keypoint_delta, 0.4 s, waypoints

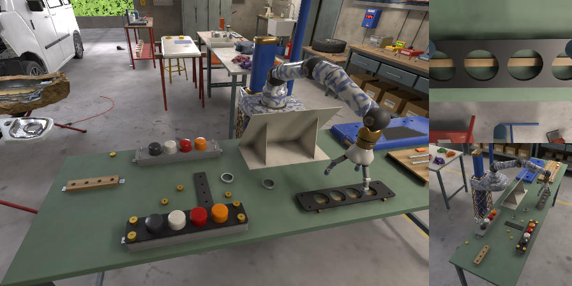R 527 601 656, -1 100 0, 94 1 -33, 140, tips 0 -78 147, 67 39 146, -68 39 147. Base. Camera 700, 1 57 82, 100 -1 0

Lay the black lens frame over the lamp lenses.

R504576502504500496497499503t500501500i500500500m501500500 B500500500
